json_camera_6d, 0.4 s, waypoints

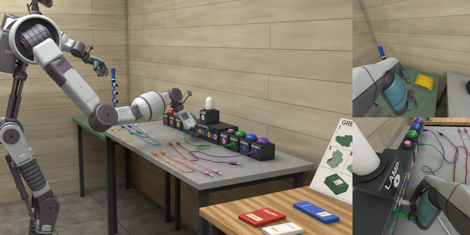R 98 94 2479, 24 69 69, 40 57 -71, 0, tips 22 49 132, 28 65 134, 9 54 85. L -490 -280 3029, 44 90 -2, -39 17 -91, 10, tips 25 -36 133, 26 -80 136, 8 -54 93. Base. Camera 553, -1 -98 -17
{"right": {"position": [0.098, 0.094, 2.479], "rotation": [0.883, -0.449, 0.137, 0.402, 0.572, -0.715], "gripper": 0.000, "thumb": [0.022, 0.049, 0.132], "index": [0.028, 0.065, 0.134], "middle": [0.009, 0.054, 0.085]}, "left": {"position": [-0.490, -0.280, 3.029], "rotation": [0.811, -0.406, -0.421, -0.386, 0.168, -0.907], "gripper": 0.010, "thumb": [0.025, -0.036, 0.133], "index": [0.026, -0.080, 0.136], "middle": [0.008, -0.054, 0.093]}, "base": [0.000, 0.000, 0.000]}

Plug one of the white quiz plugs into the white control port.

{"right": {"position": [0.107, 0.092, 2.484], "rotation": [0.882, -0.450, 0.138, 0.404, 0.572, -0.714], "gripper": 0.000, "thumb": [0.028, 0.071, 0.119], "index": [0.033, 0.043, 0.119], "middle": [0.009, 0.054, 0.080]}, "left": {"position": [-0.488, -0.279, 3.030], "rotation": [0.812, -0.405, -0.420, -0.386, 0.167, -0.907], "gripper": 0.010, "thumb": [0.024, -0.036, 0.133], "index": [0.025, -0.080, 0.136], "middle": [0.008, -0.054, 0.093]}, "base": [0.000, 0.000, 0.000]}
